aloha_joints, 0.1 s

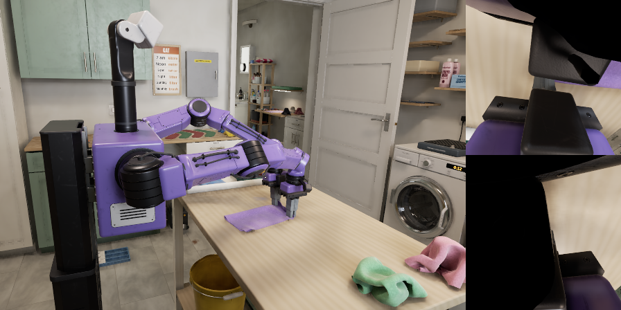R joints 97 -7 54 37 -27 -91 -34, 622 -8 854, -3 0 -100, 99 14 -3, 5. L joints 113 10 40 67 -21 -67 -32, 610 87 864, 2 -15 -99, -99 -15 0, 3. Torso joints 699. Base. Camera -8 -959 1357, 37 90 -24, 93 -37 2
[1.969, 0.179, 0.704, 1.174, -0.371, -1.163, -0.550, 0.03, 1.697, -0.122, 0.944, 0.652, -0.473, -1.588, -0.600, 0.05, 0.699, 0.000, 0.000, 0.000]

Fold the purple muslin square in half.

[2.003, 0.178, 0.693, 1.216, -0.386, -1.144, -0.526, 0.05, 1.750, -0.065, 0.943, 0.778, -0.495, -1.526, -0.595, 0.07, 0.699, 0.000, 0.000, 0.000]
